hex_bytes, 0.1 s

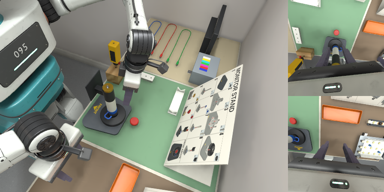R -190 592 143, 0 100 0, -40 0 -91, 62. L -40 568 395, -17 99 1, -9 0 -100, 50. Base. Camera 770, 3 82 57, 100 -4 0

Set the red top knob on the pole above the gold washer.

80080080080080080084A83D81486E8338378F29B8800800800
